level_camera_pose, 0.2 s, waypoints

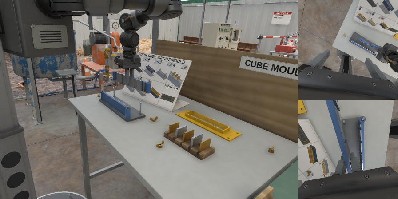R -91 292 1028, 0 100 -1, -75 0 -66, 15. L -276 44 1171, 0 100 0, 79 0 -61, 110. Base. Camera 1277, 1 36 93, 100 -4 0
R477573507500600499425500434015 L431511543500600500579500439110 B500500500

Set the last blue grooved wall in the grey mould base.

R472573513500600500421500439000 L431511542500600500579500439110
